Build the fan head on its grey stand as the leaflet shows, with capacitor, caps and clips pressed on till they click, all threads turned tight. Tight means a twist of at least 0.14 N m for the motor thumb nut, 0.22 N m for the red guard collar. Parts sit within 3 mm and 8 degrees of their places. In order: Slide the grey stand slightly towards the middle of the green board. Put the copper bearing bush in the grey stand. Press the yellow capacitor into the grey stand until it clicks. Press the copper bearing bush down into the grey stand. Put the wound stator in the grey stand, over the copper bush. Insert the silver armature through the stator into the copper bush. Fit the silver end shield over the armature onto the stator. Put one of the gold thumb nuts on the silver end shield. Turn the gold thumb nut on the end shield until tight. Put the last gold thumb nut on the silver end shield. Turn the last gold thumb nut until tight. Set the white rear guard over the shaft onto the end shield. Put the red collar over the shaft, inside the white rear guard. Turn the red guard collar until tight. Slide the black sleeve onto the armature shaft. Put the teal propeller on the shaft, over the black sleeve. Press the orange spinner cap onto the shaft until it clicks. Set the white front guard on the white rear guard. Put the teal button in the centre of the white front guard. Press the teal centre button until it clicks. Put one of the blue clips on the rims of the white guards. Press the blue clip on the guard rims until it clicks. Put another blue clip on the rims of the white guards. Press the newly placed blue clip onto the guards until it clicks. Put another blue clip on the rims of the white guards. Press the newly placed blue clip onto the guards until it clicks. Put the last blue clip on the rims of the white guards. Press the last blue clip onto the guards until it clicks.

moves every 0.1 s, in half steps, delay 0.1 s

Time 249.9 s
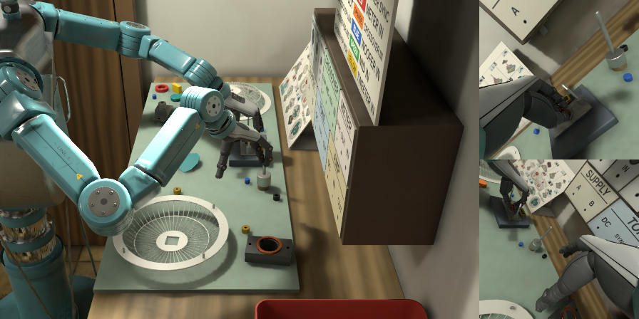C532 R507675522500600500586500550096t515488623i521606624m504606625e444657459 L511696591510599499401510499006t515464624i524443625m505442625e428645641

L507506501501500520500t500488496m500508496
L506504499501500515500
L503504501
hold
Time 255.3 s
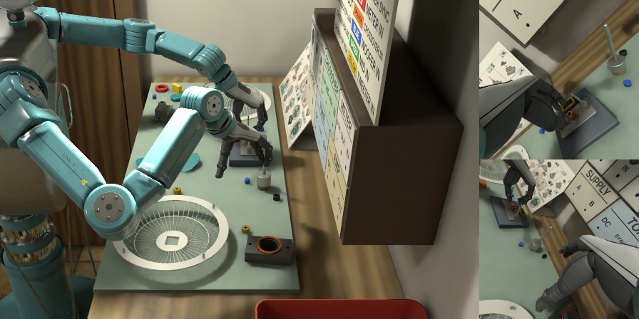C532 R507675522500600500586500550096t515488623i521606624m504606625e448661459 L512689591500600500400500499021t515471624i523435625m506435625e433643641

Re524526503 Le514524513
Re524526503 Le515522512
R500500500e522524504 Le514522511
Re520522503 L500500500e513520509
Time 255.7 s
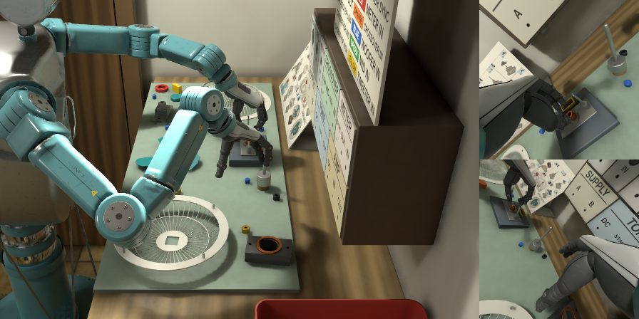C532 R507675522500600500586500550096t515488623i521606624m504606625e453667460 L512689591500600500400500499021t515471624i523435625m506435625e436648644

R500500500e518518504 L500502500e510516506
Re513514504 L500502500e509512504
R500502500 Le505510502
hold
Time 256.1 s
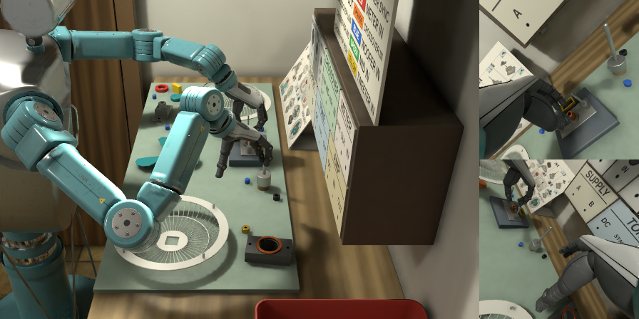C532 R507675522500600500586500550096t515488623i521606624m504606625e455670460 L512690591500600500400500499021t515471624i523435625m506435625e438651645

hold
hold
hold
L500492500
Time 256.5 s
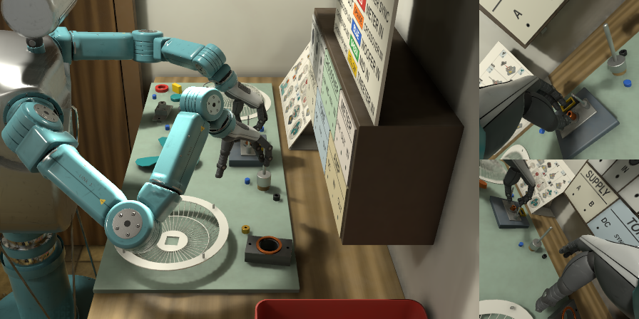C532 R507675522500600500586500550096t515488623i521606624m504606625e455670460 L512690591500600500400500499021t515471624i523435625m506435625e438651645

L498476501
L495454507500498500500
L488440520498496501500t500503500i500498501m500498501
R500500500 L473442545500490500500
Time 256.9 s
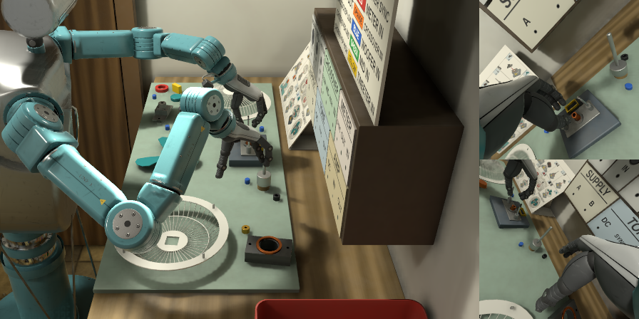C532 R507675522500600500586500550096t515488623i521606624m504606625e455670460 L511681593500600499400500498022t515472624i523435625m506434625e438647646

L458454571501484502500t500502500i500498500m500498500
L448476587501480502500e463488573
L445492591500478500500e454496577
L443502592500478500500e450504573
